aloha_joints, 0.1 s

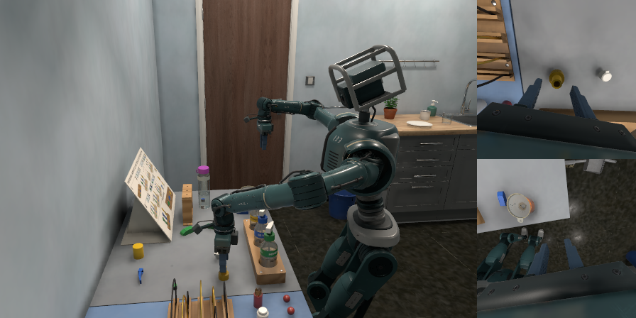R joints 108 68 -95 106 -80 99 19, 422 -337 254, 1 0 -100, 34 -94 0, 32. L joints 101 56 -125 91 97 -65 37, 478 351 61, 0 0 -100, 10 -100 0, 56. Torso joints 444. Base. Camera 278 1283 753, 15 -93 -33, -99 -16 1
[1.767, 0.978, -2.175, 1.589, 1.685, -1.131, 0.647, 0.51, 1.884, 1.184, -1.654, 1.858, -1.401, 1.730, 0.338, 0.29, 0.444, 0.000, 0.000, 0.000]

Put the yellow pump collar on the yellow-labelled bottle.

[1.743, 0.971, -2.175, 1.577, 1.677, -1.110, 0.647, 0.51, 1.884, 1.184, -1.654, 1.858, -1.401, 1.730, 0.339, 0.29, 0.444, 0.000, 0.000, 0.000]
